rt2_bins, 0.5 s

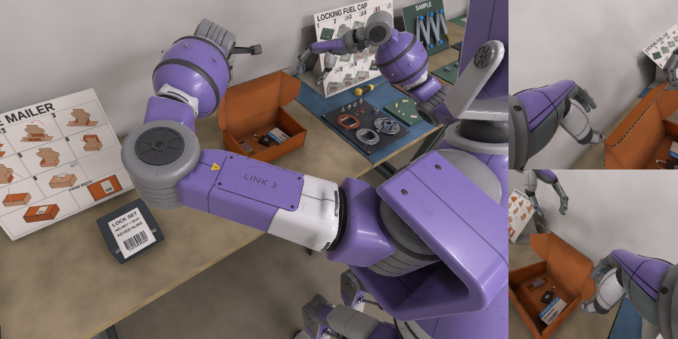R 567 -149 1051, 9 31 -95, 92 34 19, 48, tips 15 15 124, 21 78 125, 4 78 125, -12 79 121. L 639 98 1124, 26 -26 -93, -85 39 -35, 50, tips 15 -15 124, 21 -79 126, 4 -80 125, -12 -80 122. Base. Camera 37 446 1520, 51 -38 -77, -57 -82 3

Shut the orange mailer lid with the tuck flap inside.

0 189 138 136 122 121 189 84 128 123 128 128 133 128 128 132 128 128 132 128 147 158 82 127 157 61 81 128 132 128 128 124 128 128 124 128 128 124 128 128 128 128
